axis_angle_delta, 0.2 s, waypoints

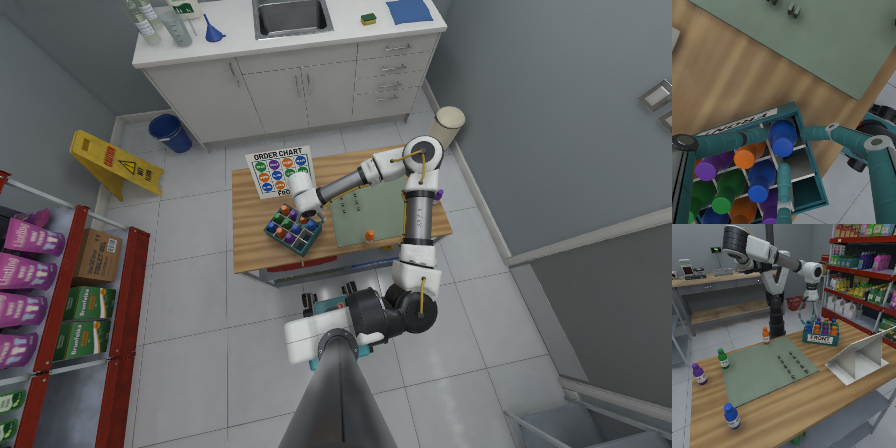R 456 -3 933, -1 -1 -100, -100 7 1, 41, tips 0 -27 199, 24 14 199, -23 14 199. Base. Camera 64 -18 1854, 36 -9 -93, -24 -97 0

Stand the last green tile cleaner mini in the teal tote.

position: -0.3 -5.7 2.0; rotation: -0.25 0.82 0.51 0.1; gripper: 4.2; thumb: 0.0 0.0 0.0; index: 0.0 0.0 0.0; middle: 0.0 0.1 0.0
base: 0.0 0.0 0.0
